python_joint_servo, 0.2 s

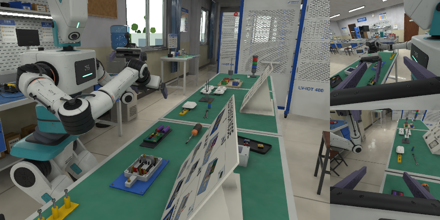R joints 73 38 -62 112 -80 56 -11, 426 57 177, 5 84 -54, 98 -14 -11, 128. L joints 31 32 25 137 -60 89 -4, 289 128 322, 14 -98 -16, -99 -15 4, 128. Torso joints 255. Base. Camera 615 -1023 427, -11 95 -29, 99 12 1
right.servo_j([1.273, 0.658, -1.086, 1.959, -1.397, 0.973, -0.189])
right.gripper.move(0.128)
left.servo_j([0.548, 0.563, 0.429, 2.396, -1.050, 1.558, -0.063])
left.gripper.move(0.128)
torso.move(0.255)
base.move(0.000, 0.000, 0.000)

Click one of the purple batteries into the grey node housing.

right.servo_j([1.371, 0.665, -1.232, 1.940, -1.416, 0.952, -0.173])
left.servo_j([0.541, 0.559, 0.431, 2.397, -1.052, 1.560, -0.068])
torso.move(0.257)
